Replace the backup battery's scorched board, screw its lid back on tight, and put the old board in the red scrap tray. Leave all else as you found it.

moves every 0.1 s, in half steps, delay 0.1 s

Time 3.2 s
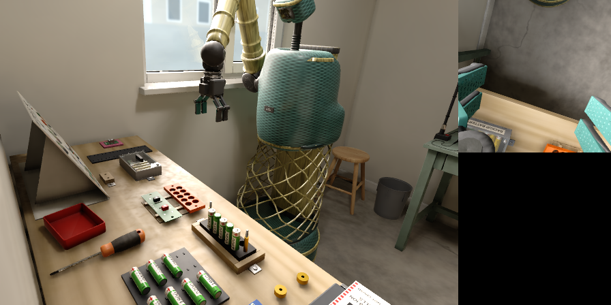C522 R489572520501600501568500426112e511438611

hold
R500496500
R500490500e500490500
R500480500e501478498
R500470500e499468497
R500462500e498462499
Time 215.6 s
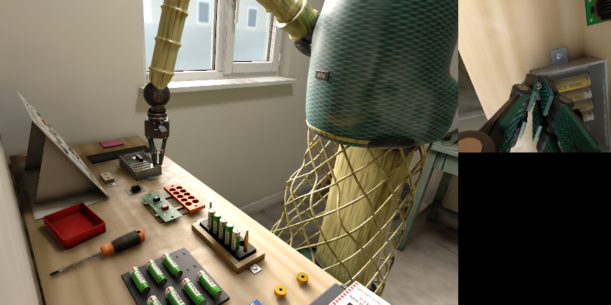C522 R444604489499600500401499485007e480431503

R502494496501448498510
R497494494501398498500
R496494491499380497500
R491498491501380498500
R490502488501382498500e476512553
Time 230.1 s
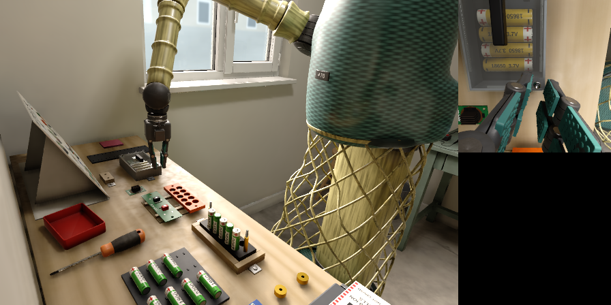C522 R447604482500600500589500546018e461449552

R509500509502396501500e495520538
R506498510500398500500e496518537
R505500512500398500500e498512533
R502502513502400501500e498514529
R499500511502402501500e498516529
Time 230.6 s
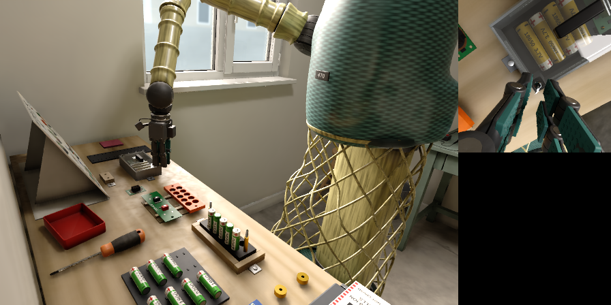C522 R449604485500600500509500600018e460454562

R497500510502402501500e499514527
R496500512502402501500e499512522
R494500511501402498500e499512522
R492500507501402498500e499514522
R491500504502410501500e499516515
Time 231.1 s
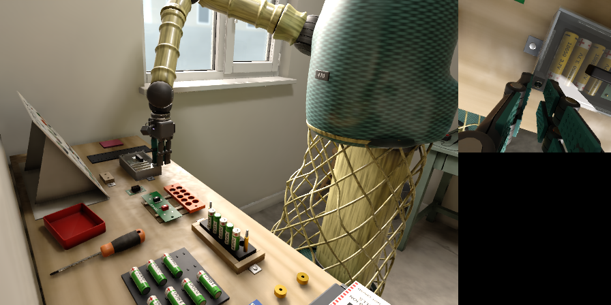C522 R448604488500600500425500566018e460457569

R495500502501444503500e500506509
R498500499500480500500
hold
hold
R505498498500542500482
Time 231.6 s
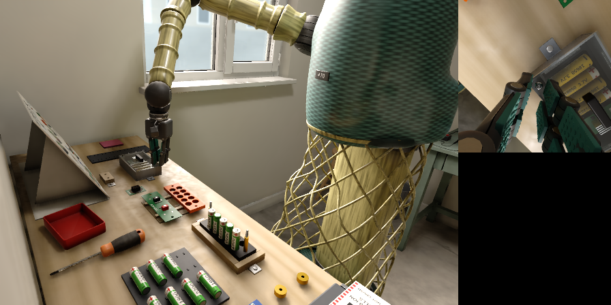C522 R447604489500600500404500527018e460459571

R509500496498584499500e501488485
R509500491498598499500e500488482
R509500491500598500500e500488479
R506500489500598500500e501488478
R504500488500598500500e501488478
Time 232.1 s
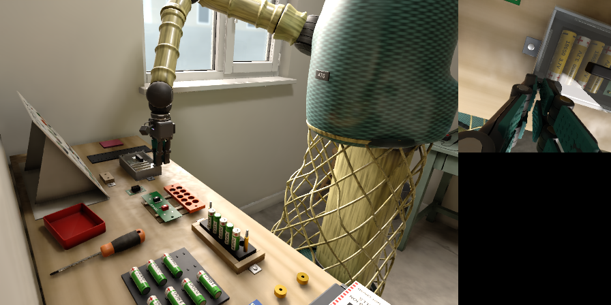C522 R449604487500600500443500582007e460457567

R502500488498598499500e501488473
R499500488498600499500e501486473
R498500487497600501500e502488471
R495500488499602502500e503484470
R492500489498606499500e503484468
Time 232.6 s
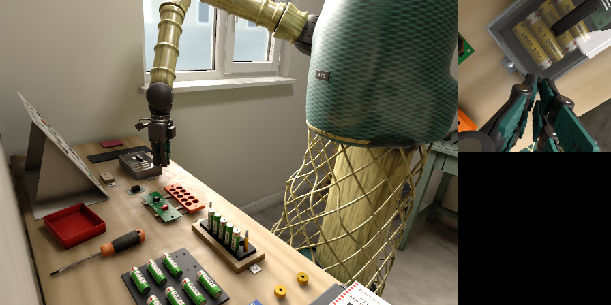C522 R449604484500600500533500594007e460453560

R490500493498608499500e504482466
R489500494500606500500e505480464
R488500496500606500500e507478461
R488500501500610500500e509476457
R487500502500612500500e511474454
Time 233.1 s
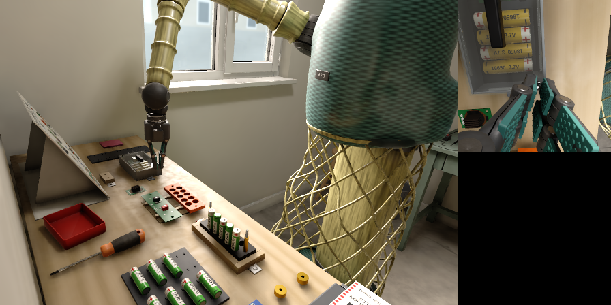C522 R446604482501600500598499521007e462448550

R488500505500614500500e513472450
R491500509500616500500e515470442
R493500510502616501500e518468437
R496500512503616499500
R497500514501618498500
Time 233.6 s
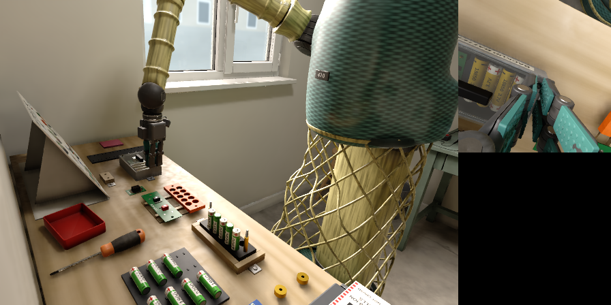C522 R442604483500600499563499423007e465441538

R501500514501618498500
R504500514503616499500e525478432
R509500514503616499500e526480434
R511500513501618498500e524484438
R513500509501618498500e522486441
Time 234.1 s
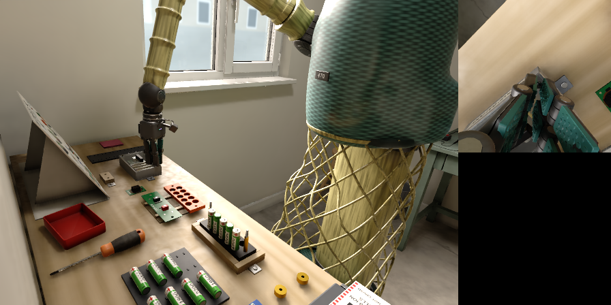C522 R442604487500600499457499410007e471434521

R515500506501616498500e523490444
R516500504501608498500e522494450
R511500501501568498500
hold
hold
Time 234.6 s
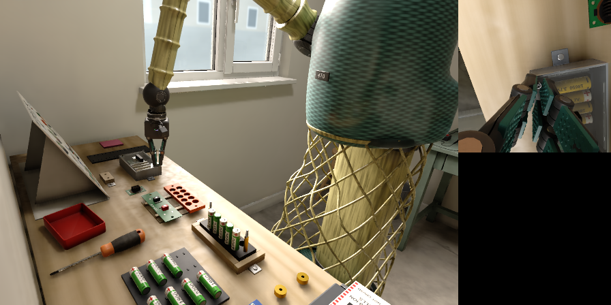C522 R444604489499600500401499484007e477432508

R497500496500448500510
R492500494500400500500
R489500492500382500500
R489500492500382500500e475512559
R492500489502382501500e474516561
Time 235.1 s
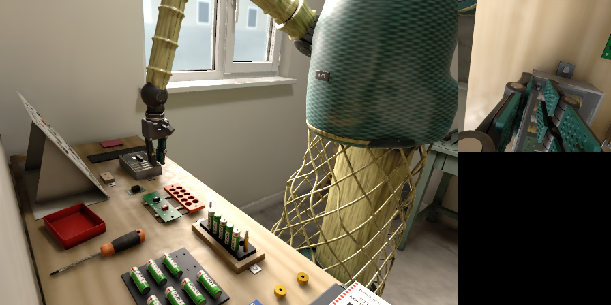C522 R443604488500600500427500432017e474433515

R494500486500382500500e474520561
R499500486500384500500e476520562
R503500486500384500500e478524563
R505500487500384500500e479526561
R507498488499384502500e481528558
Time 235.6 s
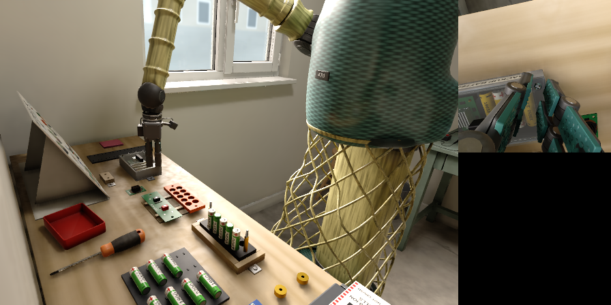C522 R442604484500600500530500405017e467438531

R508500489501384503500e482530559
R514500491502384501500
R514500496500384500500
R514500499500386500500e489526546
R515500501502390501500e490526544
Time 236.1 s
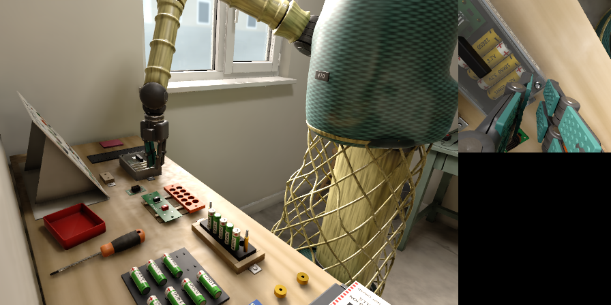C522 R445604482500600500599500486017e463446547

R512500502502394501500e492522541
R511500506500394500500e495520536
R511500508500394500500e496520534
R510500510502394501500e496518534
R506500510502396501500e497516532
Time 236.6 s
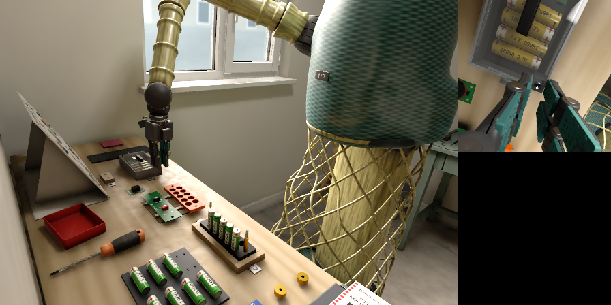C522 R448604483500600500563500578017e461452557

R503500511500400500500e499512531
R501500512500402500500e500514530
R501500512502402501500e499514527
R499500511502402501500e499514524
R495500509502402501500e499514522
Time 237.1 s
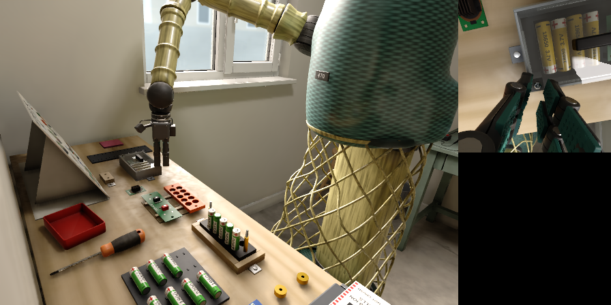C522 R449604487500600500472500596017e460456566

R493500510502402501500e499514522
R492500507500402500500e500510521
R491500504501408498500e500510513
R494500503502444501500e500508509
R497500501502480501500
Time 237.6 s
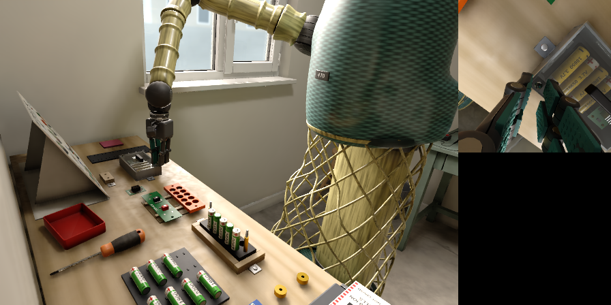C522 R447604489500600500407500536017e460459571

R501500498500496500500
hold
R501500498500508500483
R505500498500542500500
R510500494498580499500e500490487
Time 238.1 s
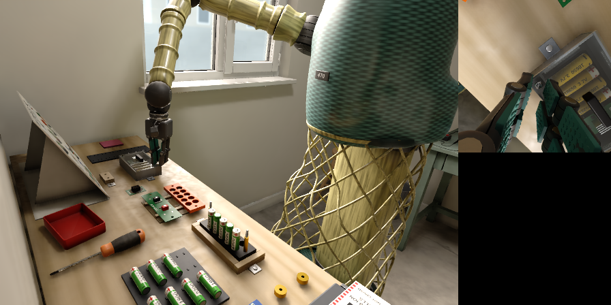C522 R447604489500600500404500529011e460460571

R511500492498596499500e500492484
R507500490498598499500e500490482
R506500489498598499500e501488478
R504500488498598499500e501490478
R502500488498598499500e501490478
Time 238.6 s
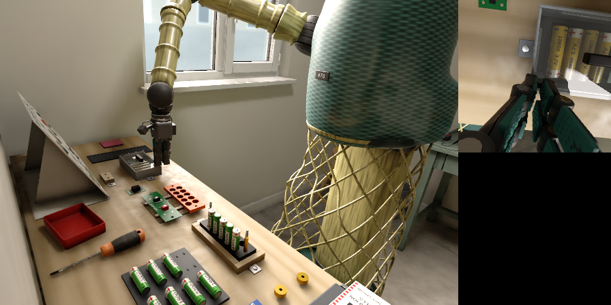C522 R449604487500600500460500591007e460456566

R499500488498598499500e501490478
R498500487498600499500e501488473
R495500488500602500500e501486473
R492500489500604500500e502486471
R490500493498604499500e504484471
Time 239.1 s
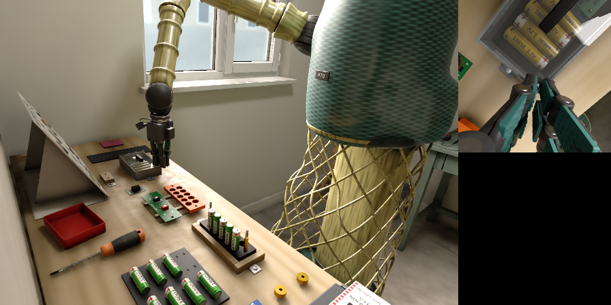C522 R449604483500600500551500586007e460453559

R489500494497604501500e506480467
R488500496499606502500e505480464
R488500498500608500500e506478463
R487500502500610500500e510474456
R488500505500614500500e513470450
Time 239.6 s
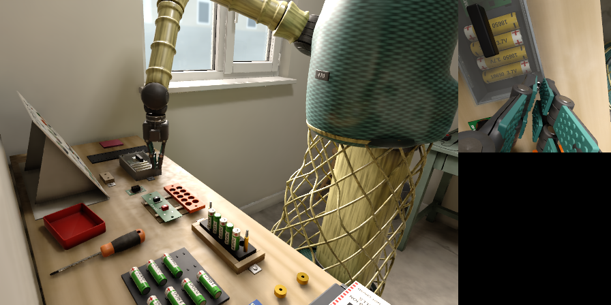C522 R445604482501600499600499502007e462448550

R489500508500616500500e514470444
R493500510500618500500e516468440
R493500512500618500500e518470440
R497500514500618500500e520470436
R501500514501618498500e522472433
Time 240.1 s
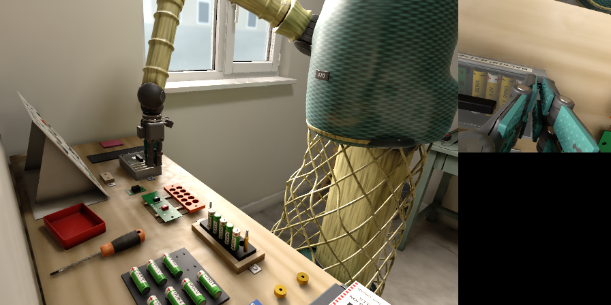C522 R442604484500600499547499412007e465441537

R504502514501618498500e525474432
R509502514501618498500e524478433
R510502512501616498500e523484435
R513500509501616498500e523486440
R514500508501618498500e523488444
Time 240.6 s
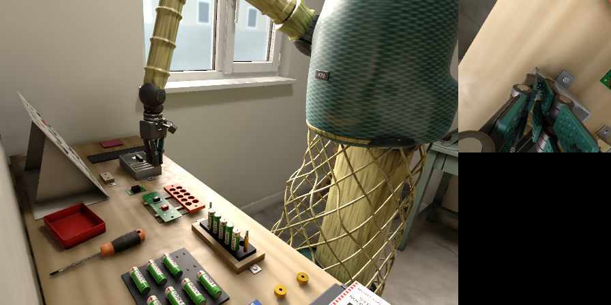C522 R442604488500600499440499420007e472434520

R516502504501612498500e520492449
R511502501500572500500
R505502498500526500500
hold
hold
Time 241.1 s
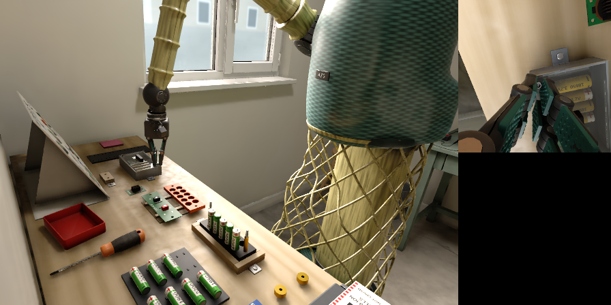C522 R444604489500600500401500485007e476432510

R497500496500450500510
R492500494500402500500
R490500493500384500500e476512558
R491500491500382500500e475514559
R493500487500384500500e476518558
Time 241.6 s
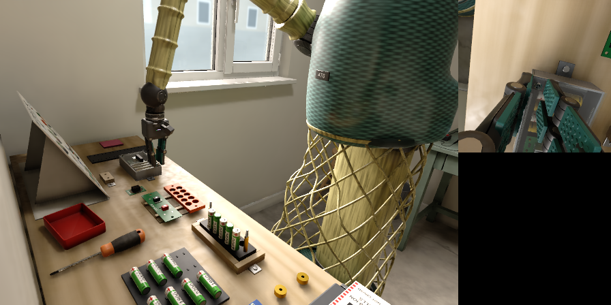C522 R443604488500600500426500433017e473433517

R494502486502386501500e475522559
R496500486502386501500
R500502487500386500500
R505500487500386500500e480528564
R508500489500386500500e482530560
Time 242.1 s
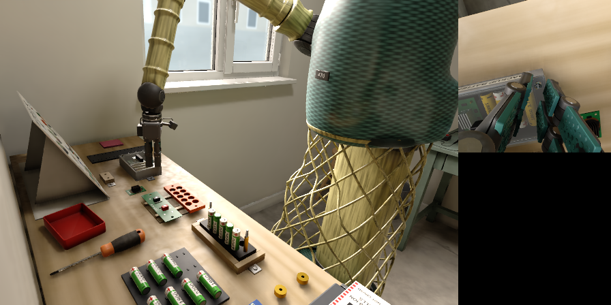C522 R442604485500600501526500404017e467439533

R510500490500386500500e483530552
R512500490500386500500e484530551
R513500493499388502500e488528548
R513500498499390502500e490526544
R513500500502390501500e492524541
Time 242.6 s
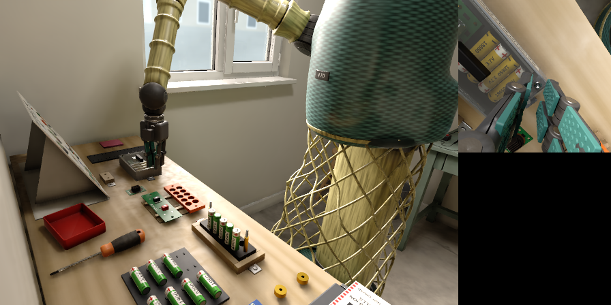C522 R445604482500600500598500479017e462447548

R514500503502390501500e493522535
R513500505500392500500e495520536
R512500507500396500500e496518534
R509502509502398501500e497518532
R506500510502398501500e497516530
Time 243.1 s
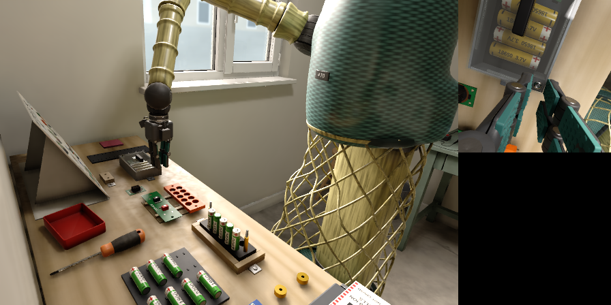C522 R448604483500600500568500573017e460452558

R503500511502400501500e498514529
R503500511500400500500e499514527
R501500512501400498500e499514527
R498500512502400501500e499514522
R497500510502402501500e499512522
